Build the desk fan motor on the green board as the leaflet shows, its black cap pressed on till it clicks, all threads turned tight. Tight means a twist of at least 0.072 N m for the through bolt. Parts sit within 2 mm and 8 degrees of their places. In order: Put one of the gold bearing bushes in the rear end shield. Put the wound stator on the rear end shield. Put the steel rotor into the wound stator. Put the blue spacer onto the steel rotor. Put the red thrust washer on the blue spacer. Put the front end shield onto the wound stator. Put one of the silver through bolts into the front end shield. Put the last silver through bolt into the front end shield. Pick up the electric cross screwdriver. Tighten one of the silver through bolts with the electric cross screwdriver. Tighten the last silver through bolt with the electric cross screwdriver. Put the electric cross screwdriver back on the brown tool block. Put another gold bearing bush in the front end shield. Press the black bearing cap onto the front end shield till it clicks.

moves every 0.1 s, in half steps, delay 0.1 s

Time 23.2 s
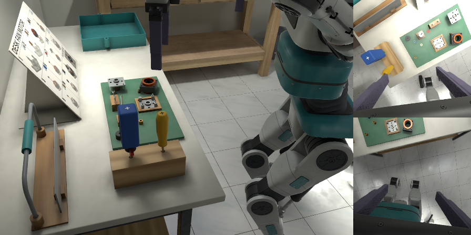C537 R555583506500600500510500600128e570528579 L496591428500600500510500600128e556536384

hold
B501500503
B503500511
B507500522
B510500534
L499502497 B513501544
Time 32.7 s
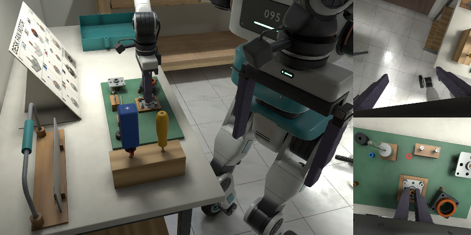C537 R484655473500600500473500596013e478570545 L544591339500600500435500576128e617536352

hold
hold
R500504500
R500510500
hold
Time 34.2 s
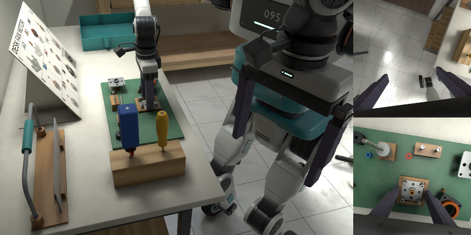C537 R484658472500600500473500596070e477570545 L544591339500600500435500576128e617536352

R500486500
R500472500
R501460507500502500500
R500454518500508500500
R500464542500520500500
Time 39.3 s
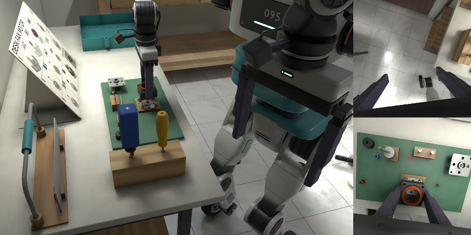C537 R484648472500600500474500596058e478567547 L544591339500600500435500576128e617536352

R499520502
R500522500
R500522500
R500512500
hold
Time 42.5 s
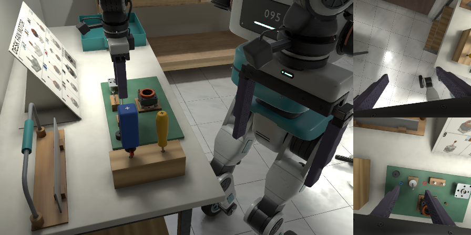C537 R466631448500600500474500596068e472558522 L544591339500600500435500576128e617536352

R496546503
R499554502
R500552500e497510496
R500538500e498506499
R498522499
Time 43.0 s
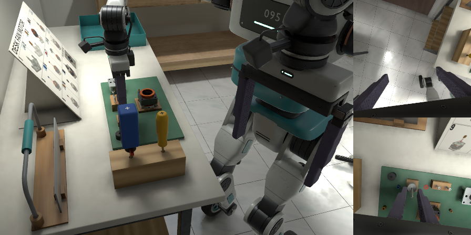C537 R466644448500600500474500596028e471562522 L544591339500600500435500576128e617536352

R500512500
hold
hold
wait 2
R500500500500498500472
hold
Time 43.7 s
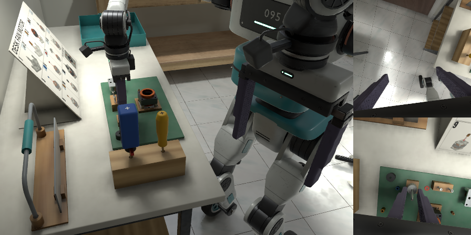C537 R466646448500600500473500596028e470563521 L544591339500600500435500576128e617536352

hold
hold
hold
hold
hold
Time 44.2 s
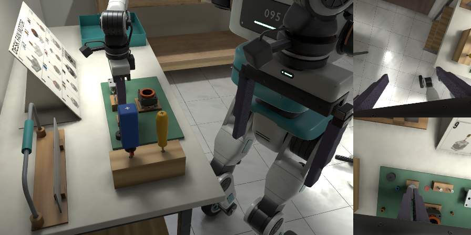C537 R466646448500600500473500596005e470563521 L544591339500600500435500576128e617536352

hold
R500492500
R500480500
R506466510
R520460527
R537458549
R550456568
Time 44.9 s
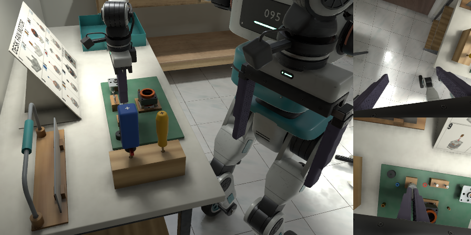C537 R468640451500600500473500596005e471561525 L544591339500600500435500576128e617536352

R555462575
R555472575
R546482562
R532490544
R517496524
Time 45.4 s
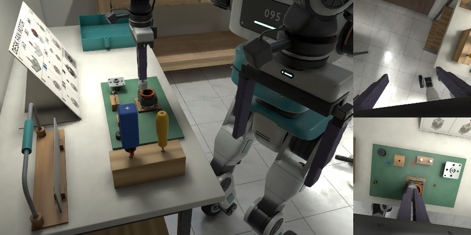C537 R481631470499600499473500596005e478563545 L544591339500600500435500576128e617536352

R506500510
R502500501500500500500
hold
hold
hold
R500512500e501498503
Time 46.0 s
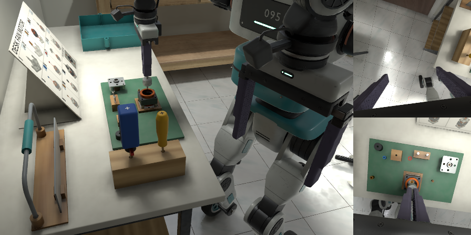C537 R484630473500600500473500596005e479564548 L544591339500600500435500576128e617536352

R500528500
R500544500
R500554500
R500544500
R500530500
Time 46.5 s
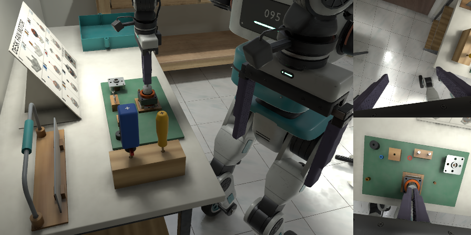C537 R484639473500600500473500596005e479566547 L544591339500600500435500576128e617536352

R500524500
R500522500
R500512500
hold
R500502500
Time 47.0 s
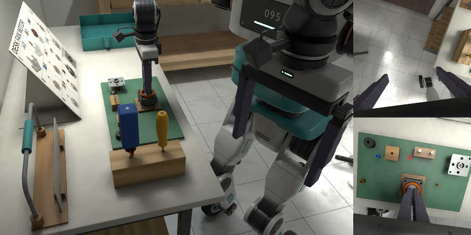C537 R484646473500600500473500596005e478568547 L544591339500600500435500576128e617536352

hold
R500502500500500500523
hold
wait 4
R500498500
R500486500
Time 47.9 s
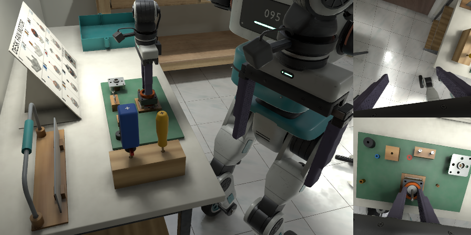C537 R484646473500600500473500596028e478568547 L544591339500600500435500576128e617536352

R500470500
R500450500e504484502
R498438495500504500500e502476496
R492452476500520500500e492474476
R485478453500538500500e480476453
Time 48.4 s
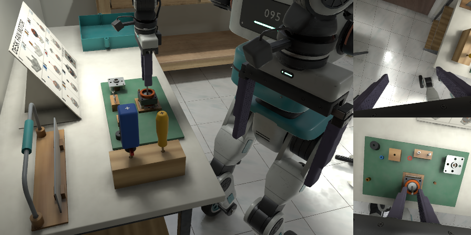C537 R483636472500600500474500597028e479564547 L544591339500600500435500576128e617536352

R478510434500552500500e474478430
R476536424500560500500
R474554419500564500500
R473564418498564499500
R474564421497560501500
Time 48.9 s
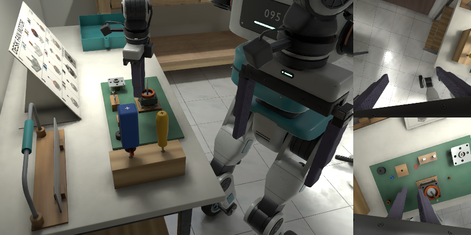C537 R478640454500600501523499597028e472560528 L544591339500600500435500576128e617536352

R477556432497554501500
R484540450497540501500
R489526468499526502500
R493514486499512502500
R497504496
